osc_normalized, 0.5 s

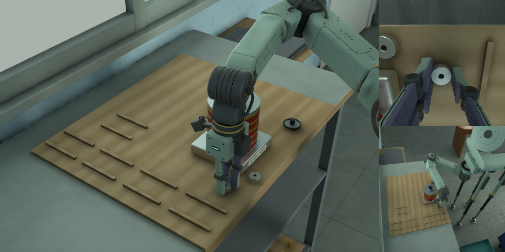R 514 216 35, 0 0 -100, 0 100 0, 23. Base. Camera 88 918 780, 48 -65 -59, -81 -59 -1

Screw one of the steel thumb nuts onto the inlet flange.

[0.007, -0.018, 0.112, 0.000, 0.000, 0.083, 0.78, 0.000, 0.000, 0.000]
